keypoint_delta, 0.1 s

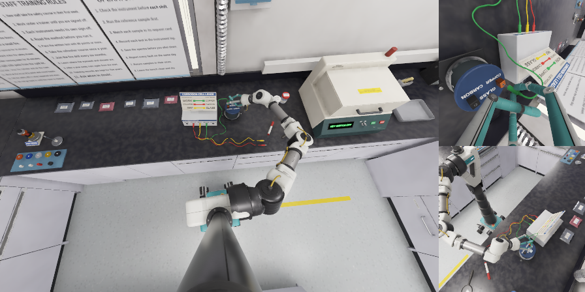R 70 938 712, -67 66 33, -47 -73 50, 40, tips 0 54 155, 9 6 198, -11 10 199. Base. Camera 1108, 0 93 36, 100 0 0

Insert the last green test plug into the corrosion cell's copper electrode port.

R499506504493489506507510492t500500500i490500497m509497497 B500500500
